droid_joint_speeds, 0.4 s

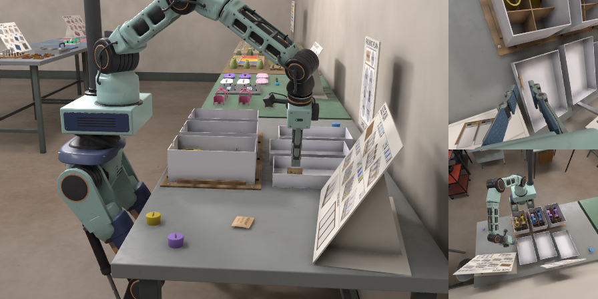R joints 38 55 20 73 4 64 -26, 577 -175 97, 1 37 -93, 2 93 37, 30. Torso joints 376. Base. Camera 489 -1553 524, -8 95 -29, 100 8 0

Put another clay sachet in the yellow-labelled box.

[-0.01, 0.07, -0.01, 0.04, -0.01, -0.11, -0.02, 0.78, 0.000, 0.000, 0.000, 0.000]
